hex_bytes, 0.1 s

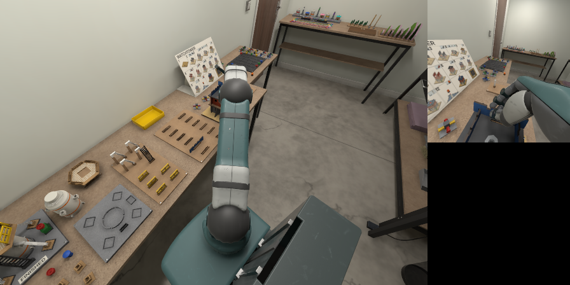R 73 555 934, -39 84 38, 63 -5 77, 0, tips 15 39 124, 24 52 125, 6 53 125. Base. Head -45 50. Camera 732, 0 77 64, 100 0 0

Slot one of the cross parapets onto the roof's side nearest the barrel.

7FE7FC803800800800FFF800800800800800800800800800800800800800800
